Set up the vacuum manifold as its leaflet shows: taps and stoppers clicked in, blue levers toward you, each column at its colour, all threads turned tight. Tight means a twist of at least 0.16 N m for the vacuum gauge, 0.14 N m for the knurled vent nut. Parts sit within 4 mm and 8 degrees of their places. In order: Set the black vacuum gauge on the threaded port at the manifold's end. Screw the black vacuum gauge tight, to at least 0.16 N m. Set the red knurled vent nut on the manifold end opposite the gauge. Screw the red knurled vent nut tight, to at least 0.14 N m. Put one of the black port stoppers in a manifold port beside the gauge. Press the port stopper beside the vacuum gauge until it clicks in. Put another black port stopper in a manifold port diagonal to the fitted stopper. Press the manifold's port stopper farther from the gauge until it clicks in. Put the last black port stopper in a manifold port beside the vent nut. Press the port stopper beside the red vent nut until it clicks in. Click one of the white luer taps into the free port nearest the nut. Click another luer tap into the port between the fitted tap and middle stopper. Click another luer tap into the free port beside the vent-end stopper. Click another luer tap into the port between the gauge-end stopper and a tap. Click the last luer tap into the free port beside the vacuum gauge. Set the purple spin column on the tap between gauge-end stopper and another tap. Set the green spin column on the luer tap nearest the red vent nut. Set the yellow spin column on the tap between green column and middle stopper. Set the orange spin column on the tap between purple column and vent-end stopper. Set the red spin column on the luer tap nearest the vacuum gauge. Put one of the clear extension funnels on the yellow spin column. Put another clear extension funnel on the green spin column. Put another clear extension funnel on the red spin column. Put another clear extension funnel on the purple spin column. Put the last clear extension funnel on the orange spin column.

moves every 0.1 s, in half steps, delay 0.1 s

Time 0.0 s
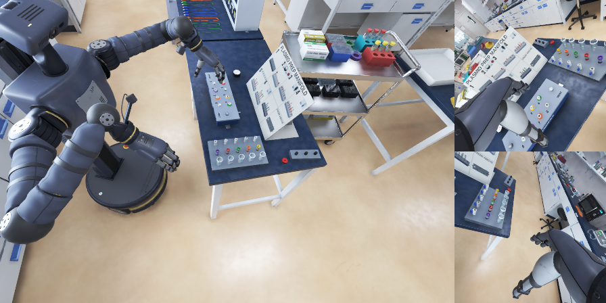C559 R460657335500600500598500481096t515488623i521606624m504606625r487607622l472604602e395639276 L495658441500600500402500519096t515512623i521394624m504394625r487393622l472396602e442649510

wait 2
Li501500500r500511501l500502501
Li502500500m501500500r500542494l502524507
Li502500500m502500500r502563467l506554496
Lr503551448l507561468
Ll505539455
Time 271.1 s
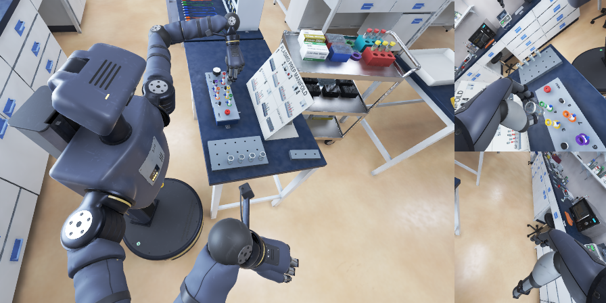C559 R539638262500600500599500483096t515488623i521606624m504606625r487607622l472604602e475621202 L520665455500600499470501595018t515470624i524438625m506437625r490457556l478458551e442632465

L500510507t502489497
hold
L500500500
hold
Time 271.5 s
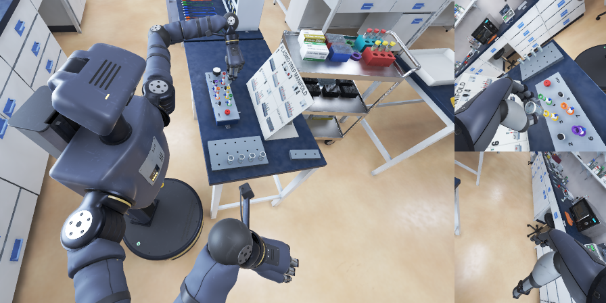C559 R539638261500600500599500483096t515488623i521606624m504606625r487607622l472604602e475621202 L520667458500600500467500595018t515470624i524438625m506437625r490457556l478458551e441632465

L500500500
L502510499500498500500
L500518497e494508499
L499520498
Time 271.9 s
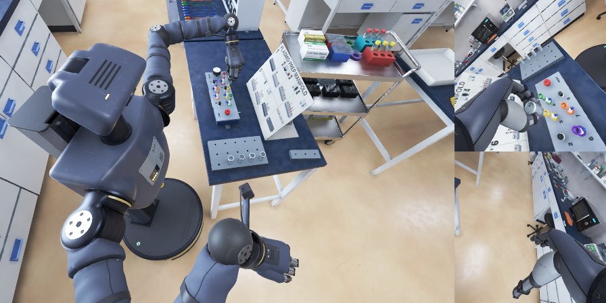C559 R539638262500600500599500483096t515488623i521606624m504606625r487607622l472604602e475621202 L521668458500600500467500594018t515470624i524438625m506437625r490457556l478458551e441632465

L500518500
L498520501
L498524501
L498516501
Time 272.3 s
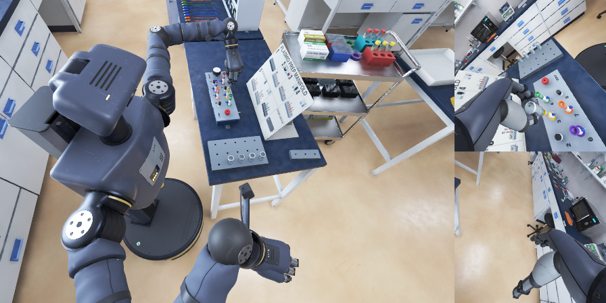C559 R539638262500600500599500483096t515488623i521606624m504606625r487607622l472604602e475621202 L520673458500600500467500594018t515470624i524438625m506437625r490457556l478458551e440633465

hold
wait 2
Lt501495499i499503499m500502499
L500500500t500501500i500501500m500501500
Lt500502500i500499500m500498500
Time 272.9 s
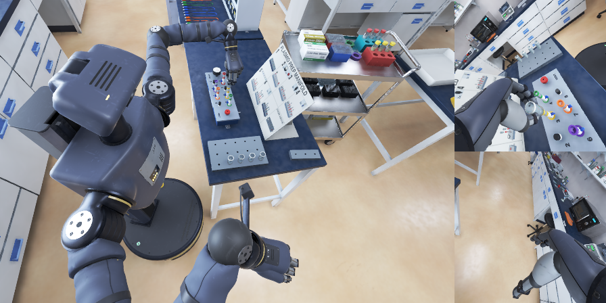C559 R538638261500600500599500483096t515488623i521606624m504606625r487607622l472604602e475621202 L520674458500600500467500594019t515471624i524438625m506437625r490457556l478458551e440633465

L500498500t500502500i500497500m500497500
L500490500t500503500i500496500m500496500
L500478497500502500500t500507500i500491500m500492500r500501502l500501501
L501462484500504500500i500492500r501503503l500500503
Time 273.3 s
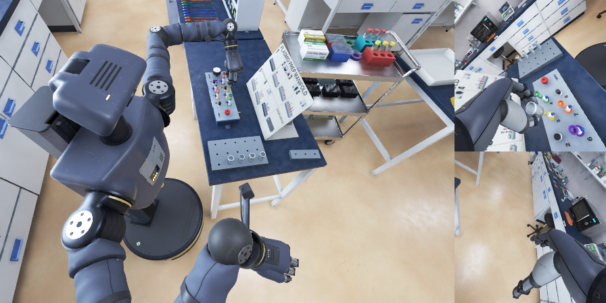C559 R539638262500600500599500483096t515488623i521606624m504606625r487607622l472604602e475621202 L520672458500600500467500594025t515474624i524435625m506433625r490457556l478458551e440633465

L500452464500508500500i500494500r500502506l500501504
L503458435500514500500r500501504
L503472409500520500500r500500503l501502505
L503488396500524500500r500500502l501502503
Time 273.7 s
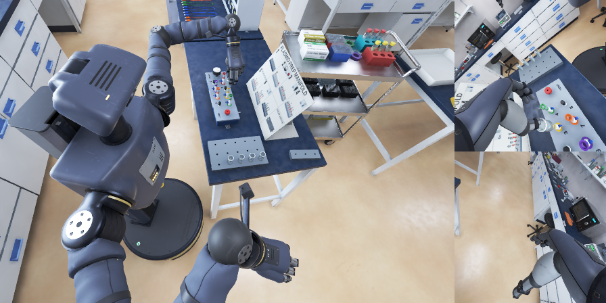C559 R538638262500600500599500483096t515488623i521606624m504606625r487607622l472604602e475621202 L521663445500600500477500597037t515479624i524427625m506427625r490460562l478460556e443632466

L503502396500524500500r500500502l501501503
L503510396498524501500r500500502
L503516396498524501500r500500502
L503520396497524500500r500500502l500500501
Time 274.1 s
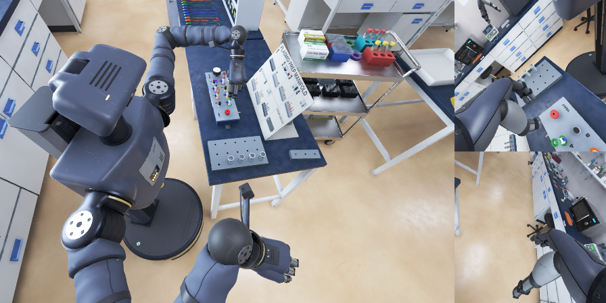C559 R538638262500600500599500483096t515488623i521606624m504606625r487607622l472604602e475621202 L522664426500600500493499600037t515480624i524427625m506427625r490460564l479461559e448633466

L505524398499524498500
L503526399500524500500
L503528399500522500500
L503530399497522500500
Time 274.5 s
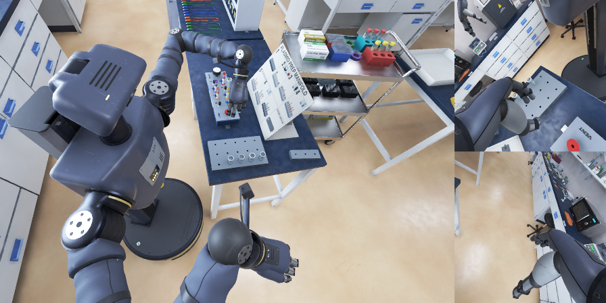C559 R538638262500600500599500483096t515488623i521606624m504606625r487607622l472604602e475621202 L523670404500600501511499599037t515480624i524427625m506427625r490460566l478461560e460634466

L504534401497522500500
L503536402500522500500
L504538404500522500500e594516471
L504542406499522498500e590514463
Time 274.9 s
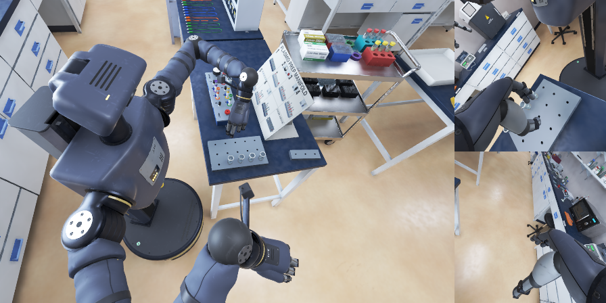C559 R538638262500600500599500483096t515488623i521606624m504606625r487607622l472604602e475621202 L524677382500600501527499596037t515480624i524427625m506427625r490460566l478461560e479637463

L503546409499522498500
L502546420499518498500
L502542438499514498500
L500534464500508500500
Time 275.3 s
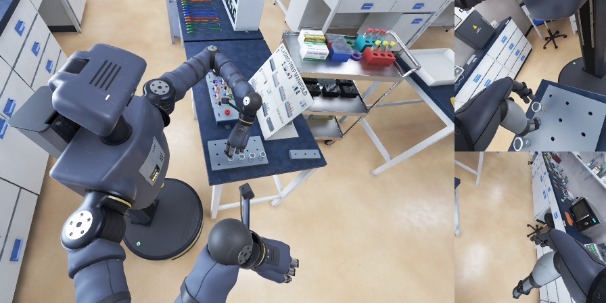C559 R539638261500600500599500483096t515488623i521606624m504606625r487607622l472604602e475621202 L525687364500600500541499591037t515480624i524427625m506427625r490460566l478461560e498642454

L499524483498504501500
L501512494
hold
hold
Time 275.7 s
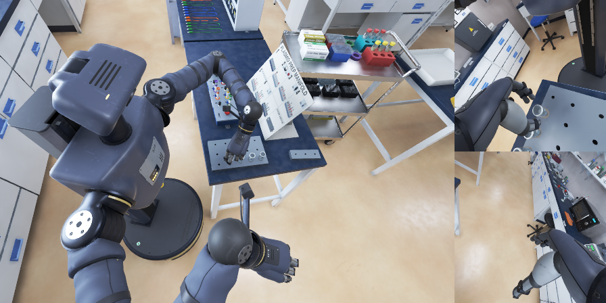C559 R538638262500600500599500483096t515488623i521606624m504606625r487607622l472604602e475621202 L525691360500600500544500590037t515480624i524427625m506427625r490460566l478461560e503644450

hold
L498514501t500495500i500505500m500504500
L498530501
L498532501i500505500m500504500
L498526501t500496500i500505500m500504500
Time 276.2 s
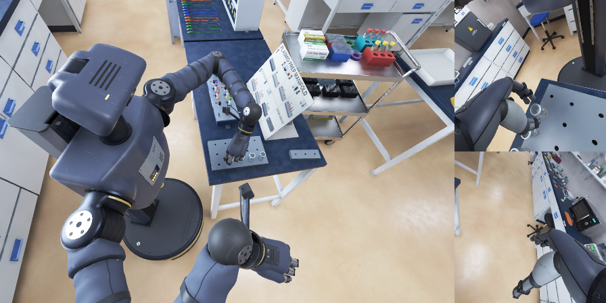C559 R538638261500600500599500483096t515488623i521606624m504606625r487607622l472604602e475621202 L525694360500600500544500590031t515476624i524431625m506430625r490460566l478461560e503646451

L500516500i500505500m500504500
L500508500t500497500i500505500m500504500
Lt500496500i500505500m500504500
Lt500496500i500505500m500504500
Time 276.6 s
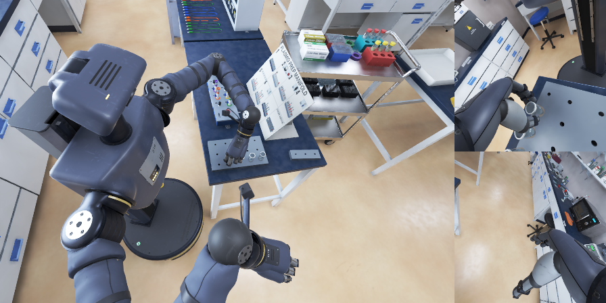C559 R539638261500600500599500483096t515488623i521606624m504606625r487607622l472604602e475621202 L524699360500600500544500590021t515472624i524437625m506435625r490460566l478461560e502647450

L500500500t500501500i500501500m500504500
Lt500498499i499502499m500501500
Lt501492498i499503499m500501499r500500499l501500499
Lt501488497i499504498m500502498r500500497l501500497
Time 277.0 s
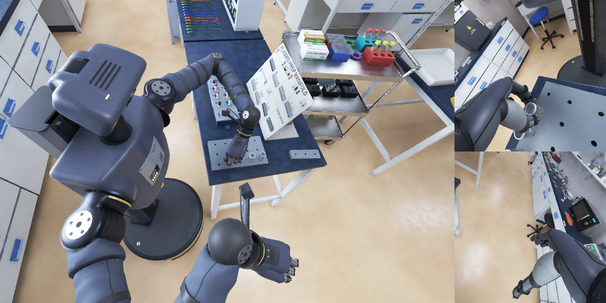C559 R538638261500600500599500483096t515488623i521606624m504606625r487607622l472604602e475621202 L524698360500600500544500590020t515473624i524439626m506438625r490460566l478461560e502647450

L499498498t501491498i500504499m500502499
L499488498i499505499m500503499r500500497l501500497
L500474503500498500500m500504499r500500497l501500497
L500456520500492500500
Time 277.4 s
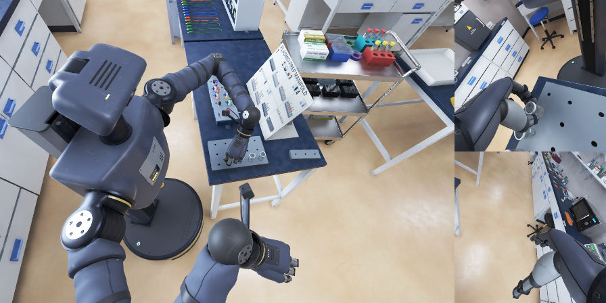C559 R539638262500600500599500483096t515488623i521606624m504606625r487607622l472604602e475621202 L524698360500600500544500590018t515470624i524439626m506437625r490460563l479461557e502647450

L501442540502484499500t501492498r500500497l500500498
L500440568500472500500t501491498r500499497l500500498
L498444590500464500500l500500498
L497448601500458500500i499506498r500499498l500499498
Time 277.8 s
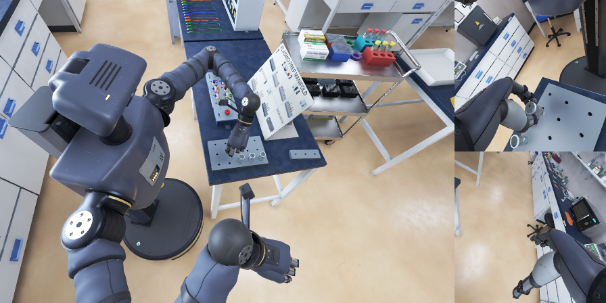C559 R539638261500600500599500483096t515488623i521606624m504606625r487607622l472604602e475621202 L525687368500600500532500595018t515471624i524439626m506437625r490460559l479461554e493642457

L499452604500456500500t501490498m500505498
L501458603500456500500t501489497r499499499
L502462604501458502500l500499499e393480519
L501464606501456502500r500499499e397490511
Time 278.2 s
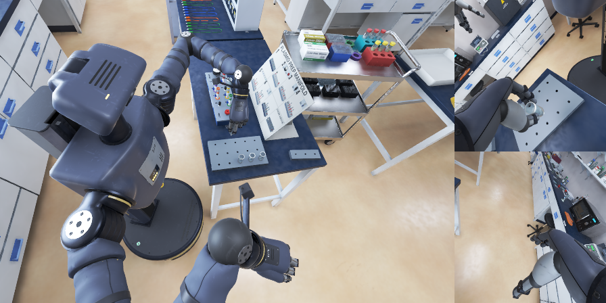C559 R538638262500600500599500483096t515488623i521606624m504606625r487607622l472604602e475621202 L524676391500600499501501600017t515471624i524439626m507438625r490459557l479460552e468635465

L499466607500456500500e406494502
L500468608500456500500
L500470608501454502500r499498499l500499500
L500474608501454502500
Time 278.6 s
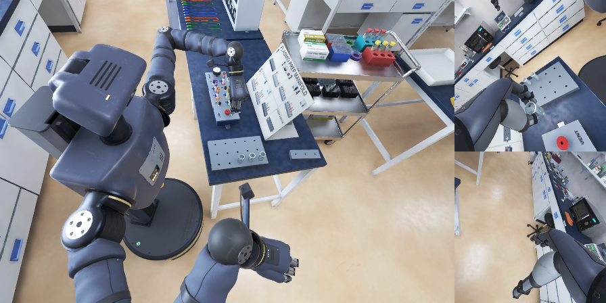C559 R538638262500600500599500483096t515488623i521606624m504606625r487607622l472604602e475621202 L524669414500600499468501595017t515470624i524439626m507437625r490458556l478459551e447633466

L500480608503456500500
L500490601503460500500
L499500584500464500500e468498492
L500510556500476500500e481502495
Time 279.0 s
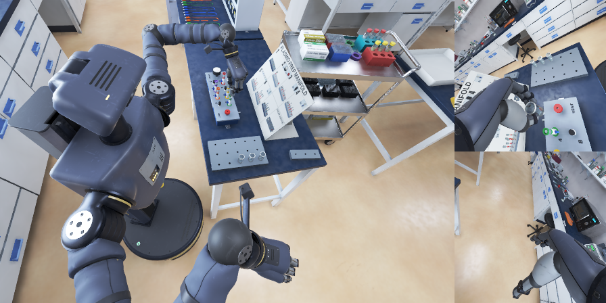C559 R538638262500600500599500483096t515488623i521606624m504606625r487607622l472604602e475621202 L524665437500600500439500580017t515470624i524439626m507437625r489457556l478458551e435630464

L500514530502488499500e488502497
L500510510e494502499
hold
hold
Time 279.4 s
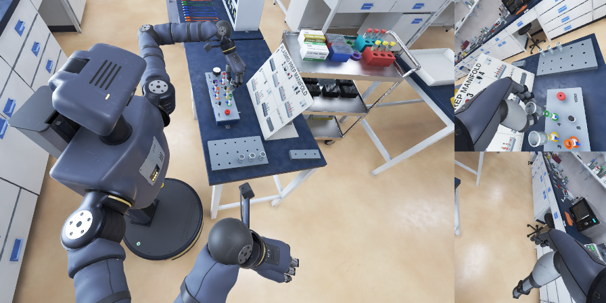C559 R539638262500600500599500483096t515488623i521606624m504606625r487607622l472604602e475621202 L524667445500600500430500572017t515470624i524439626m507437625r489457556l478458551e431631463

hold
L500510497
L499520496
L498520497
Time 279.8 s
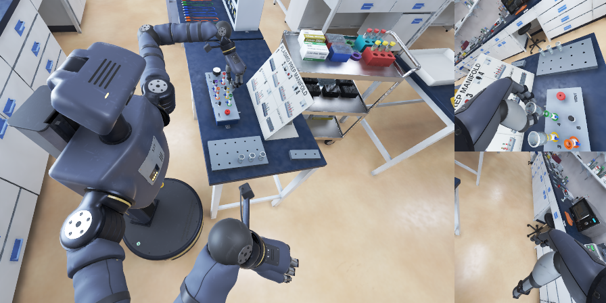C559 R539638261500600500599500483096t515488623i521606624m504606625r487607622l472604602e475621202 L524668444500600500431500572017t515470624i524439626m507437625r489457556l478458551e431631463

L499516498
L501520502
L502524503
L500518503
